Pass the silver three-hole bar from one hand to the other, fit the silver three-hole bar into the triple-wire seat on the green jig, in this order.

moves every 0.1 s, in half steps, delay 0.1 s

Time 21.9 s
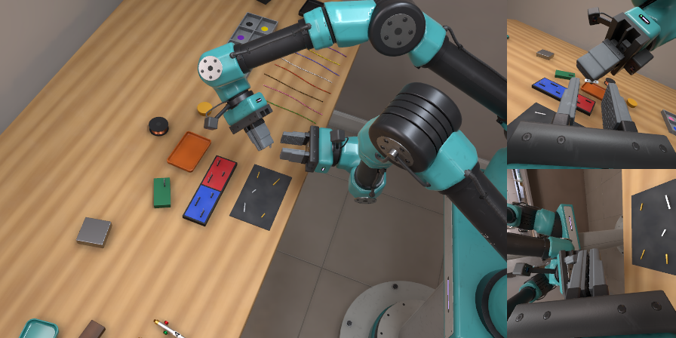C554 R518731429554552434441580514002 L527731432400493503504486599032

hold
hold
L496496499
L491494499
L485488499501500502500
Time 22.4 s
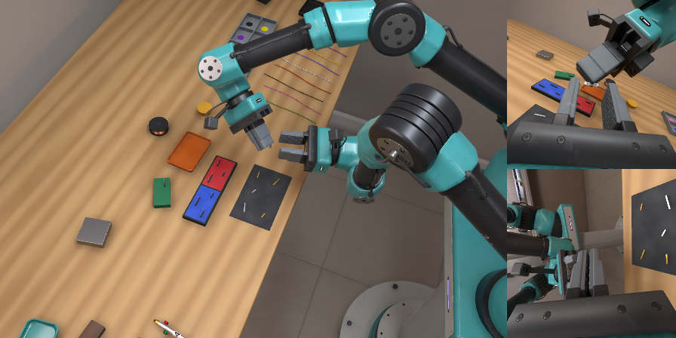C554 R518731429554552434441580514002 L526731432400493503504486599032

L480486498
L483486499
L485490501
L492494501
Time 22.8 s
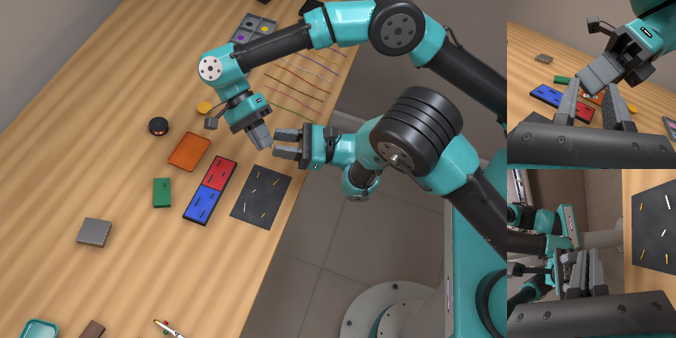C554 R518731429554552434441580514002 L522728431400492503504486599032

L496496499
hold
hold
hold
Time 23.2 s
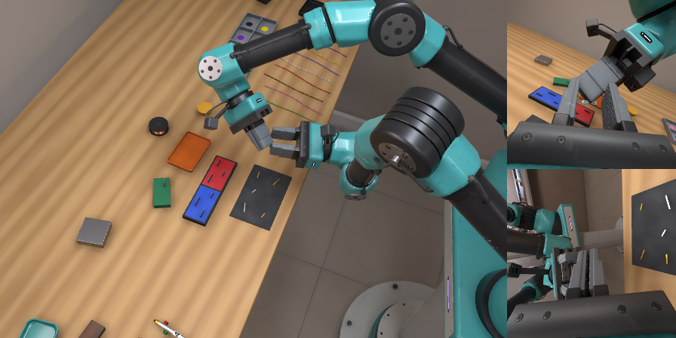C554 R518731429554552434441580514002 L521727431400492503504486599032

L500500500501500502497
hold
L500500500500500500497
L500500500500500500497
hold
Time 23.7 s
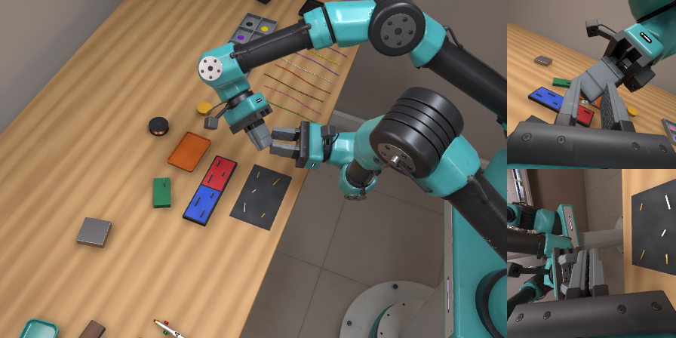C554 R518731429554552434441580514002 L521727431400492503504486599028

L500500500500500500497
hold
L500500500500500500497
hold
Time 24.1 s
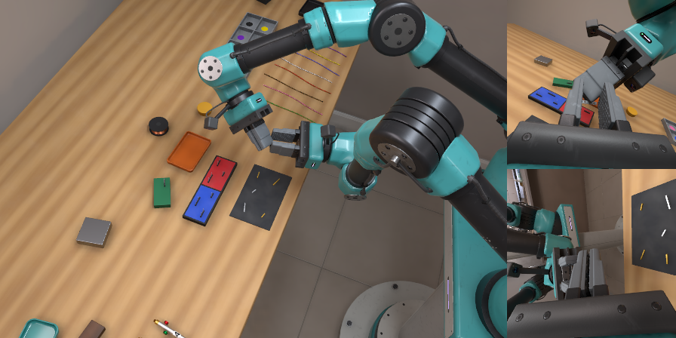C554 R518731429554552434441580514002 L521727431400492503504486599023

L500500500500500500497
hold
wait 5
R500500500500500500510
R500500500500500500506
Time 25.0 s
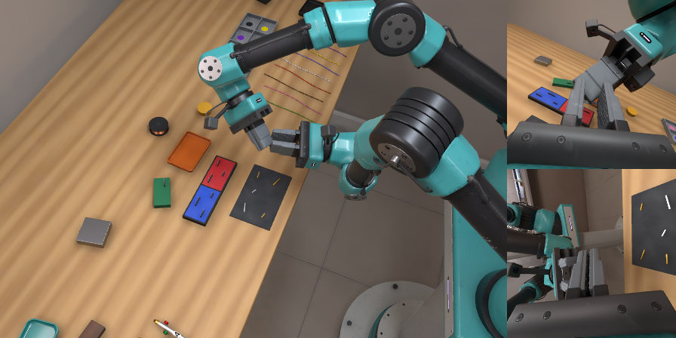C554 R518731429554552434441580514002 L521727431400491503504486599020

hold
hold
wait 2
R498498501 L504504499500500500496
R494494502 L508508499
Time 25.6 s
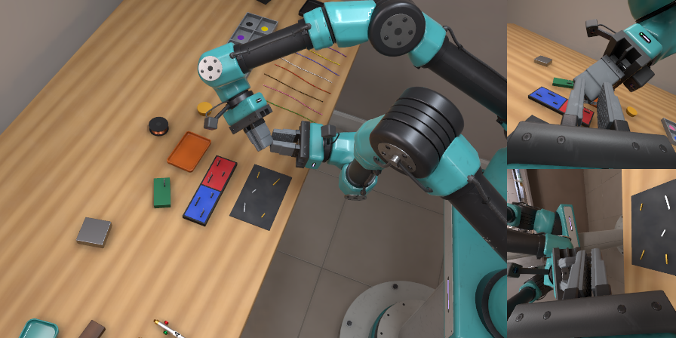C554 R518731429554552434441580514005 L521727431400492503504486599020

R494486506 L515512501
R496476514 L522516503
R506464530 L520514502
R517452545 L513510500499500498500
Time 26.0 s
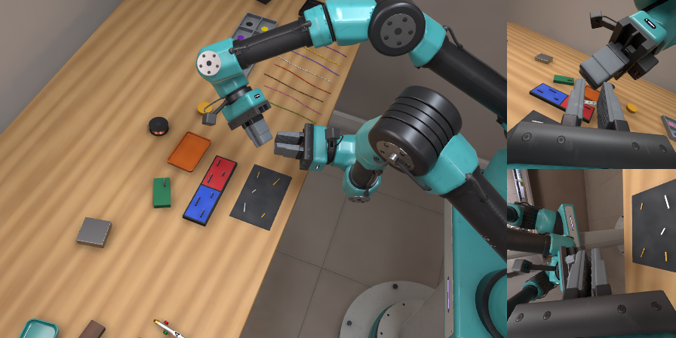C554 R517728430554552434441580514006 L524730432400492503504486599020

R527444558 L497508499499498496500
R534440565 L480506498496496495500
R534438567 L459508497494492489500
R536438566 L441512494492490482500
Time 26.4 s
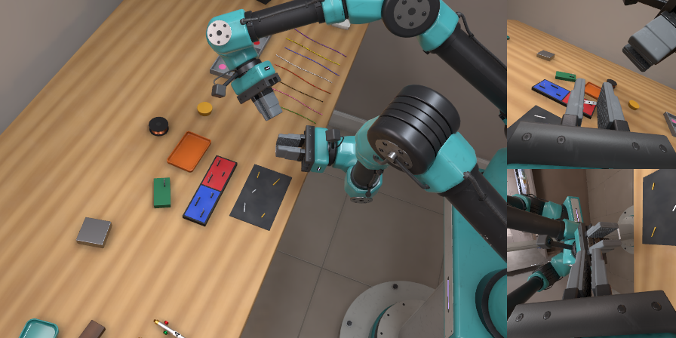C554 R523716442554552433441579514006 L524732432400494501502487599020

R533446561 L424518493490488476500
R527452550499500498534 L415520490491488473500
R520468536 L412524489493490471500
R514480523 L410526489492490469500
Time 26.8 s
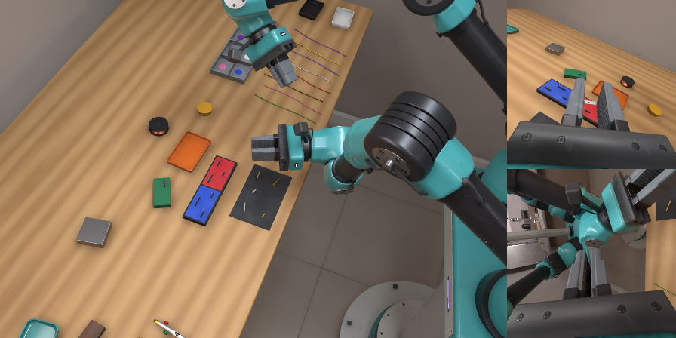C554 R530704455554551433441580514006 L508735430401510492492494599020

R506492511 L410528489494492470500
R501496504 L410530489499496471500
L412532487501500470500
L414534488503502472500
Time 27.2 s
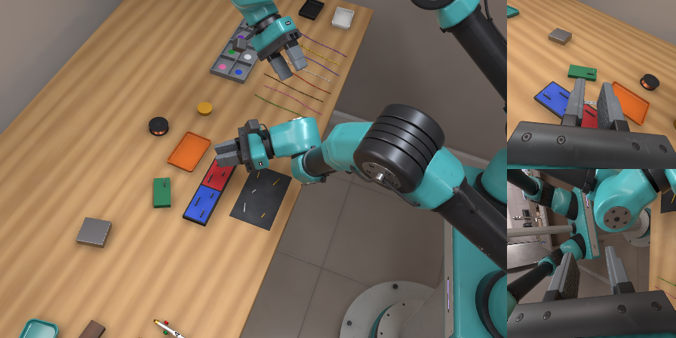C554 R531701458554551433441580514040 L488741427406531486485500599020

L423532489505502475500
L434526492506502479500
L456518493504502486500
L472512497502502493500
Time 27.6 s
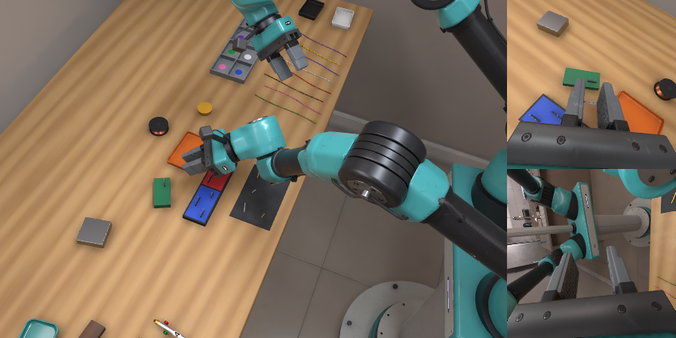C554 R531701458554551433441580514040 L471748425414549488486500599020

L487506498501502496500
hold
L500500500
hold
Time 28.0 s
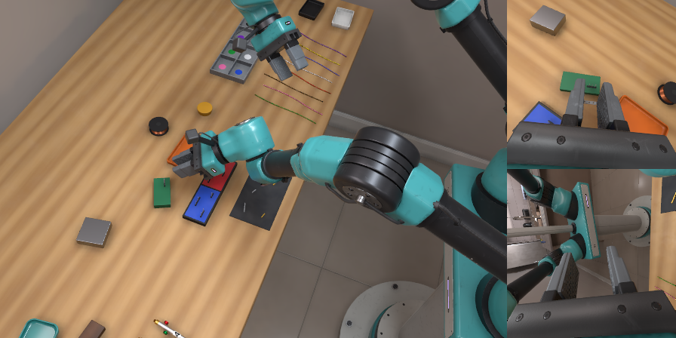C554 R531701458554551433442580514040 L467750425415552489487500599020

L498502501
L490510501
L480518502
L470530504502498499500
L463536504
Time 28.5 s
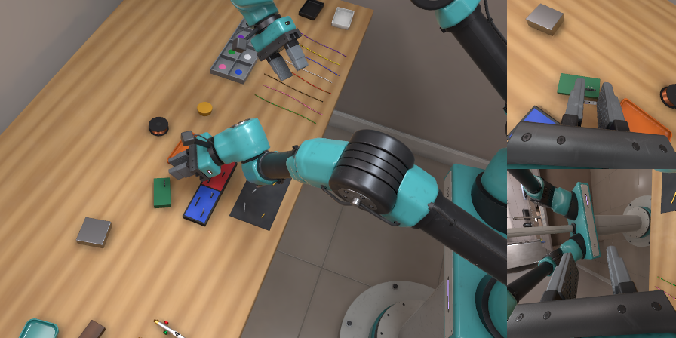C554 R531701458554551433441580514040 L464752425416553489487500599020

L467532502
L475522502501500502500
L488512502
L496504501
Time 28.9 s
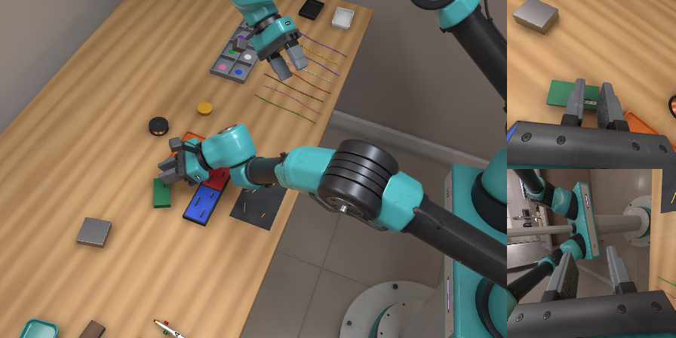C554 R531701458554551433441580514040 L458759425416552489486499599020

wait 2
L498500501
L496502499
L493502498
L493502498
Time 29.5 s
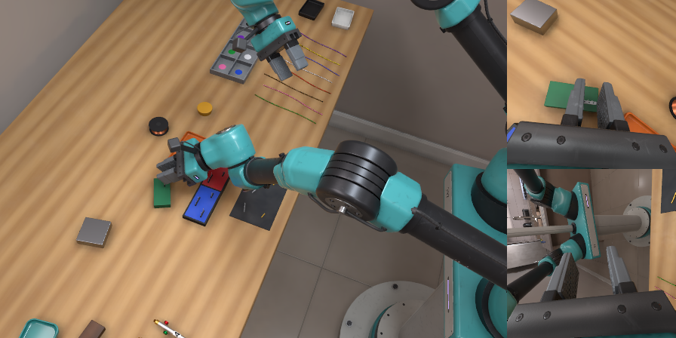C554 R531701458554551433442580514040 L457759426415552489486499599020

L496504499
hold
L500504500
L500504500
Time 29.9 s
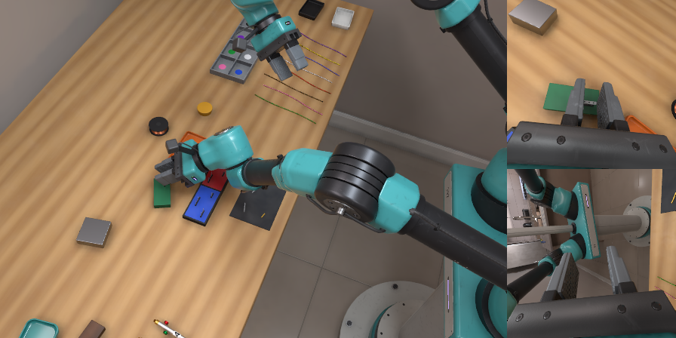C554 R531701458554551433442580514040 L456760425415552489486499599020

L500504500
L500504500
L500504500
hold
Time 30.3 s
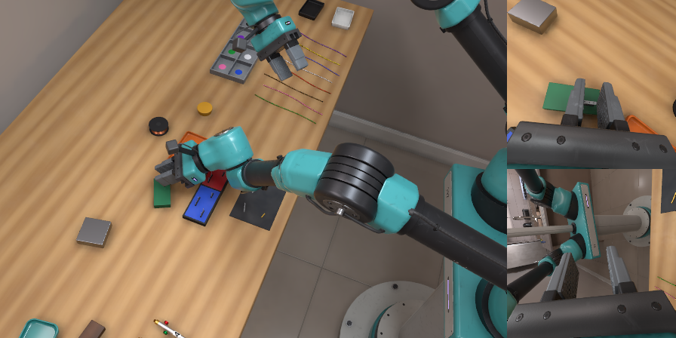C554 R531701458554551433442580514040 L456761425415552489486499599020

hold
L500504500
L500506500
L500510500
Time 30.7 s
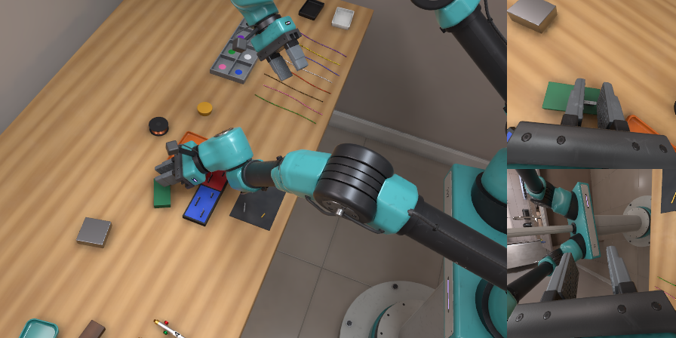C554 R531701458554551433442580514040 L456761425415552489486499599020

L500512500
L500510500
L500506500
L500504500
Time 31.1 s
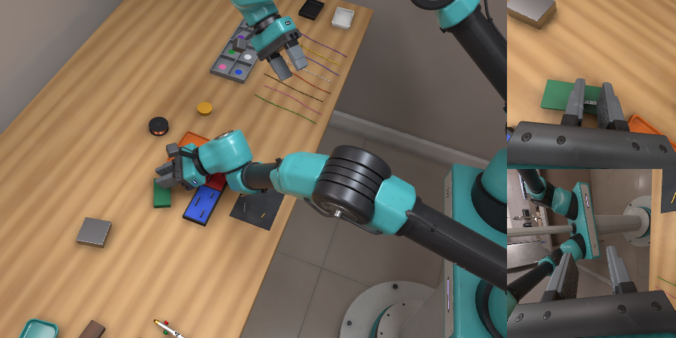C554 R531701458554551433442580514040 L456763425415552489486499599020

L500504500
hold
hold
L500502500499500498510
hold
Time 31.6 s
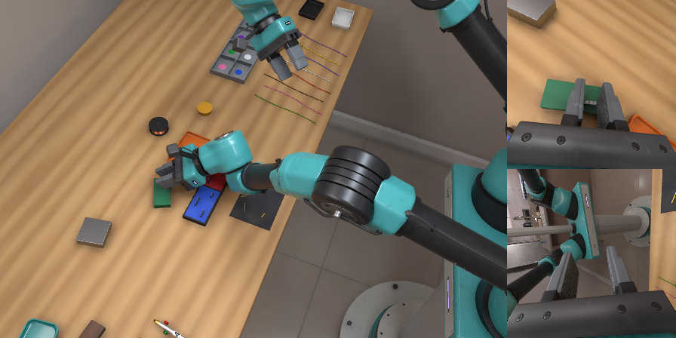C554 R531701458554551433442580514040 L456764425415552489486499599020

hold
hold
L500498500
L500494500
L500488500
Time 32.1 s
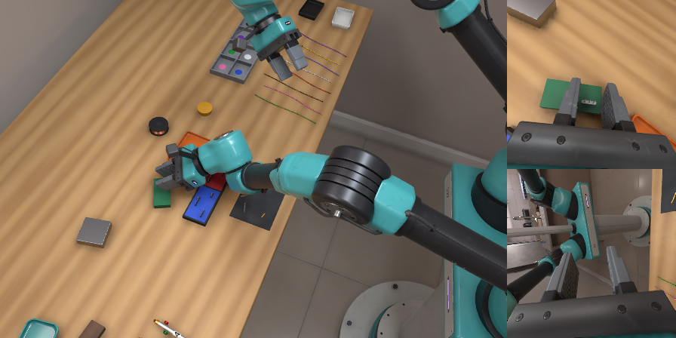C554 R531701458554551433442580514040 L456764425416553489486499599030

L503482501
L509474501
L520466502
L528456503500500500520
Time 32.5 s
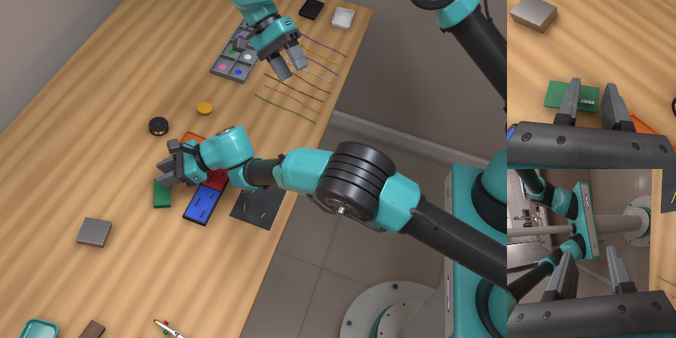C554 R531701458554551433442580514040 L457759425416553489486499599030

L538450507
L542450505
L540456506
L530466503
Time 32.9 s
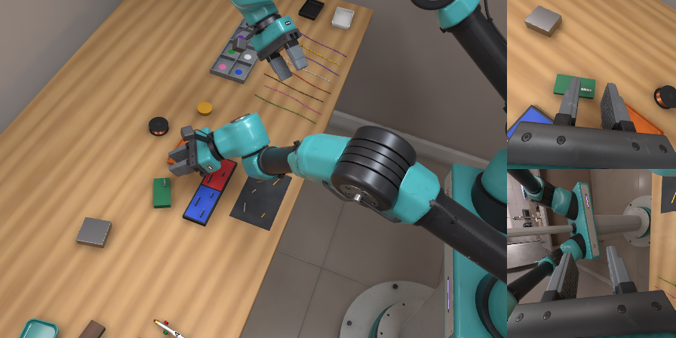C554 R531701458554551433442580514040 L466748427416553489486499599030

L520478504
L511486501
hold
L500500500
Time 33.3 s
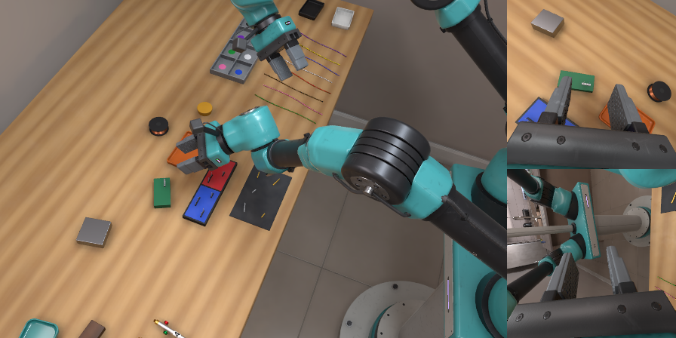C554 R531701458554551433442580514040 L470744427416553489486499599050

hold
hold
hold
hold
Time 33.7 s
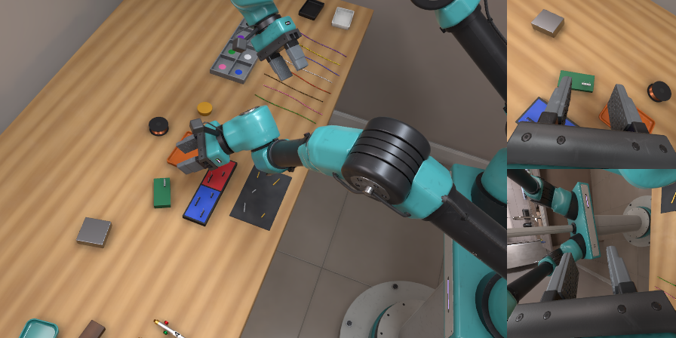C554 R531701458554551433442580514040 L470744427416553489486499599050

hold
hold
hold
hold
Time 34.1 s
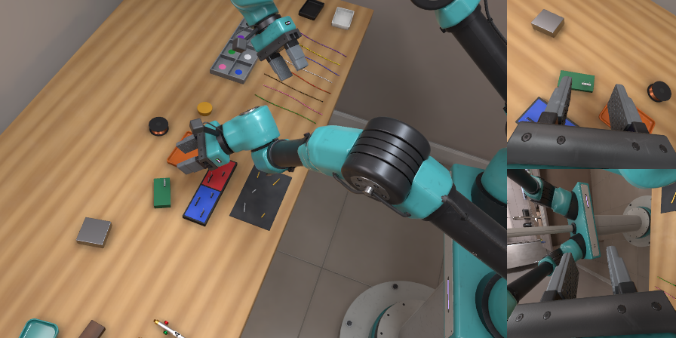C554 R531701458554551433442580514040 L470744427416553489486499599050

done
